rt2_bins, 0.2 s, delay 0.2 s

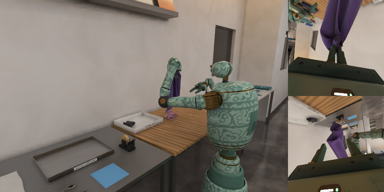R 412 -152 363, 29 88 -37, -95 31 0, 66. L 462 98 573, 53 -78 -34, 83 56 0, 7. Base. Camera -448 1374 706, 69 -69 -22, -71 -71 -1

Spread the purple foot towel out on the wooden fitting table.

0 128 128 128 128 128 128 103 128 128 128 128 128 128 243 128 128 128
